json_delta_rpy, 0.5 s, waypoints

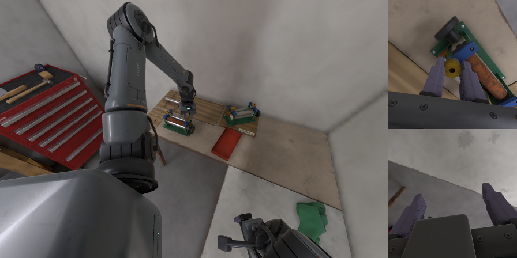R 319 24 243, 0 0 -100, 0 -100 0, 94. L 217 651 126, 0 0 -100, -100 -9 0, 27. Base. Head 82 52. Camera 171 74 754, 9 61 -79, 99 -14 0

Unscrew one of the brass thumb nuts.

{"right": {"position": {"x": 0.1, "y": 0.0, "z": 0.0}}, "left": {"position": {"x": 0.2, "y": 0.0, "z": -0.1}, "rotation": {"roll": 0.0, "pitch": 0.1, "yaw": 28.3}, "grip": 0.00}, "head": {"pan": -0.1, "tilt": 0.0}}
